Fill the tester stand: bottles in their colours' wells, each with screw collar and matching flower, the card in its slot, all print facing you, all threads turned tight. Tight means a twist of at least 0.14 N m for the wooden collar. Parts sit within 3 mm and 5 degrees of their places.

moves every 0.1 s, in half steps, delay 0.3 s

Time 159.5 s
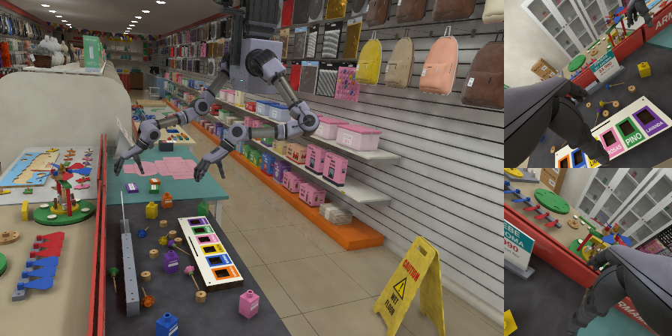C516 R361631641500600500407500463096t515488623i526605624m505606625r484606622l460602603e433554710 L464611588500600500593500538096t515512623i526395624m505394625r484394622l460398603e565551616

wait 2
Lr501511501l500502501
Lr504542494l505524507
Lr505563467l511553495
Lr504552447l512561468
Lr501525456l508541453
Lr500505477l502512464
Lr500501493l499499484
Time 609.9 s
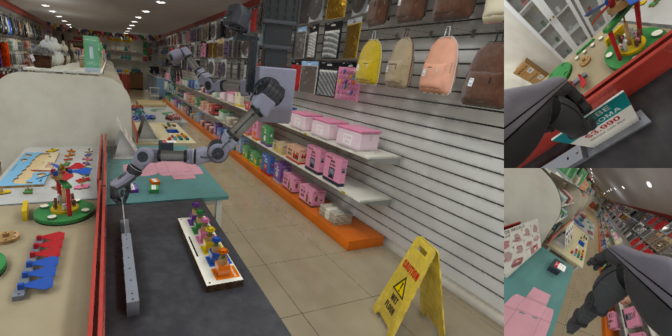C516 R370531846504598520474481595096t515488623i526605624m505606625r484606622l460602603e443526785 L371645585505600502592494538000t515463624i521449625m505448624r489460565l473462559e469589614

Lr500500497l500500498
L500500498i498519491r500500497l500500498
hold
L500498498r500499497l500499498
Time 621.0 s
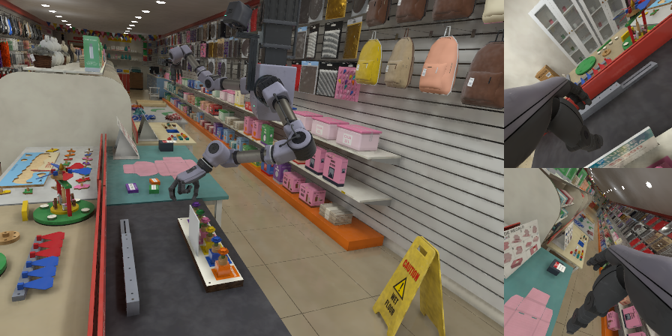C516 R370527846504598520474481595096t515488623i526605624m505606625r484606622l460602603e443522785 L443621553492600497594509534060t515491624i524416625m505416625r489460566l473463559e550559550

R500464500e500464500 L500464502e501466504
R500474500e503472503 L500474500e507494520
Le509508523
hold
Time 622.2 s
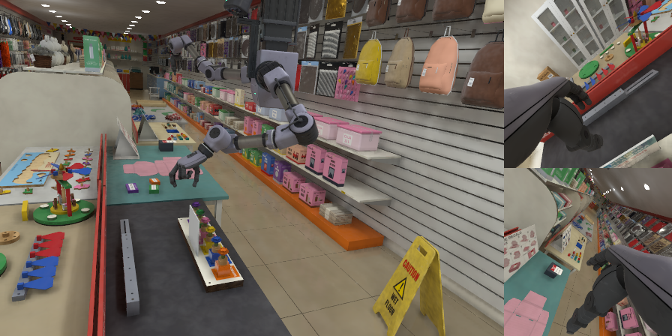C516 R370513846504598520474481595096t515488623i526605624m505606625r484606622l460602603e443508785 L444608553492600497594509534060t515491624i524416625m505416625r489460566l473463559e551546550

hold
hold
hold
hold
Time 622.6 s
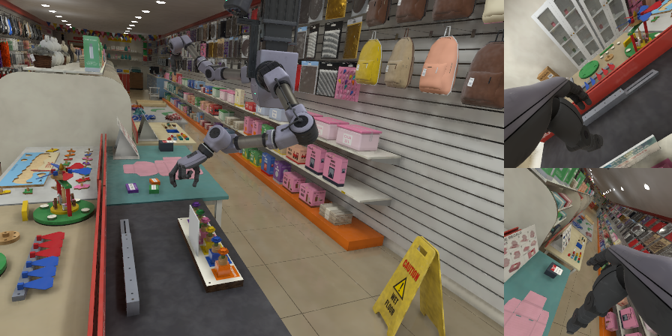C516 R370513846504598520474481595096t515488623i526605624m505606625r484606622l460602603e443508785 L444608553492600497594509534060t515491624i524416625m505416625r489460566l473463559e551546550

done
